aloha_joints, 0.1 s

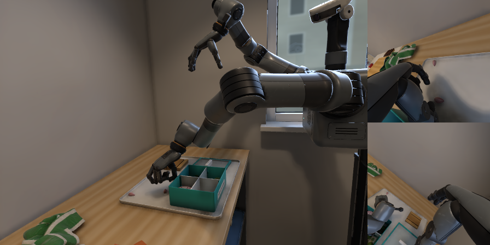R joints 115 42 -58 79 -99 102 -120, 504 51 477, 0 0 -100, 100 0 0, 96, tips 17 -13 122, 29 106 123, 6 107 125, -18 107 121. L joints 86 57 -107 101 54 -71 122, 640 221 44, 0 -1 -100, -70 -71 1, 23, tips 17 -20 108, 27 -75 109, 6 -44 75, -13 -40 67. Torso joints 670. Base. Camera 271 928 427, 35 -92 -19, -94 -35 -6
[1.502, 0.995, -1.869, 1.767, 0.948, -1.238, 2.126, 0.24, 0.017, -0.020, 0.108, 0.027, -0.075, 0.109, 0.006, -0.044, 0.075, -0.013, -0.040, 0.067, 2.006, 0.739, -1.016, 1.378, -1.721, 1.784, -2.091, 1.00, 0.017, -0.013, 0.122, 0.029, 0.106, 0.123, 0.006, 0.107, 0.125, -0.018, 0.107, 0.121, 0.670, 0.000, 0.000, 0.000]

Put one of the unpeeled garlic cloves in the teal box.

[1.475, 0.979, -1.875, 1.751, 0.919, -1.224, 2.148, 0.18, 0.017, -0.023, 0.108, 0.026, -0.069, 0.108, 0.006, -0.044, 0.075, -0.013, -0.040, 0.067, 2.006, 0.740, -1.016, 1.379, -1.720, 1.784, -2.091, 1.00, 0.017, -0.013, 0.122, 0.029, 0.106, 0.124, 0.006, 0.107, 0.125, -0.018, 0.107, 0.121, 0.670, 0.000, 0.000, 0.000]
